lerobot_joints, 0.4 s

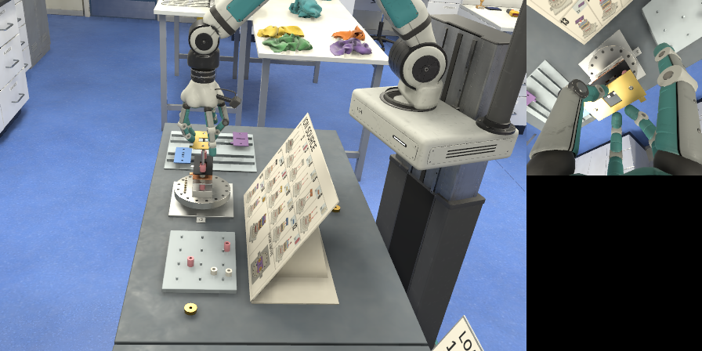R joints 16 30 104 0 46 2, 568 -140 201, 0 0 -100, 95 -31 0, 39, tips 0 -28 147, 89 -29 145, 13 24 146, -12 24 146, -94 -31 144. Torso joints 803. Base. Camera 911 1027 793, -35 -79 -50, -93 37 8
{"j1.pos": 15.6, "j2.pos": 29.8, "j3.pos": 104.4, "j4.pos": 0.3, "j5.pos": 45.9, "j6.pos": 2.1, "grip.pos": 25, "thumb_x.pos": 0.0, "thumb_y.pos": -27.8, "thumb_z.pos": 146.9, "index_x.pos": 89.0, "index_y.pos": -29.2, "index_z.pos": 145.3, "middle_x.pos": 12.8, "middle_y.pos": 24.2, "middle_z.pos": 146.2, "ring_x.pos": -12.1, "ring_y.pos": 24.2, "ring_z.pos": 146.2, "little_x.pos": -94.4, "little_y.pos": -30.6, "little_z.pos": 143.5, "t1.pos": 802.7, "forward.pos": 0.0, "left.pos": 0.0, "turn_left.pos": 0.0}

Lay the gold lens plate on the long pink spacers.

{"j1.pos": 15.7, "j2.pos": 30.5, "j3.pos": 104.5, "j4.pos": 0.3, "j5.pos": 45.0, "j6.pos": 2.0, "grip.pos": 15, "thumb_x.pos": 0.0, "thumb_y.pos": -10.2, "thumb_z.pos": 138.2, "index_x.pos": 88.9, "index_y.pos": -29.2, "index_z.pos": 145.4, "middle_x.pos": 8.0, "middle_y.pos": 10.8, "middle_z.pos": 140.1, "ring_x.pos": -7.3, "ring_y.pos": 10.1, "ring_z.pos": 140.3, "little_x.pos": -99.3, "little_y.pos": -32.2, "little_z.pos": 139.5, "t1.pos": 802.7, "forward.pos": 0.0, "left.pos": 0.0, "turn_left.pos": 0.0}
